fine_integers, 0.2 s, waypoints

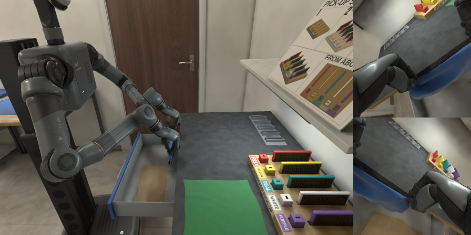R 480 -142 837, 1 0 -100, 99 -17 1, 0, tips 17 33 123, 24 48 124, 6 50 125, -13 48 121. L 507 50 835, 0 0 -100, -99 16 0, 0, tips 16 -40 122, 24 -52 125, 6 -48 125, -13 -48 121. Base. Camera 445 -892 1379, 8 89 -45, 99 -11 -5
48009,-14244,83670,23970,20285,105,0,1730,3252,12304,2353,4774,12402,560,4970,12496,-1261,4756,12077,50733,4992,83498,20398,-23878,2,0,1642,-3975,12229,2386,-5162,12529,560,-4755,12484,-1264,-4792,12119,0,0,0

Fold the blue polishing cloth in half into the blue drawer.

48374,-14309,82956,23967,20294,103,0,2127,6522,10859,2151,2847,11391,560,3930,11909,-1267,4832,12094,51203,4973,82784,20452,-23940,41,0,2108,-6840,10778,2177,-2953,11487,560,-3813,11932,-1301,-4849,12119,-2,0,1
